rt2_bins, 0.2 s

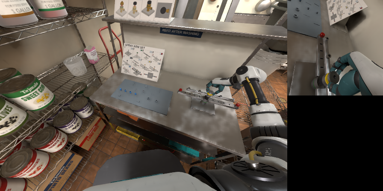R 470 -553 1026, 0 -1 -100, 87 49 -1, 23, tips 14 28 124, 24 66 125, 6 67 125, -10 40 61, -21 40 55. Base. Camera 70 -17 1525, 65 -8 -75, -13 -99 0

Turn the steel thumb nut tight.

0 128 129 128 128 128 70 231 128 121 130 128 131 129 128 131 130 128 128 127 128 128 127 128 128 128
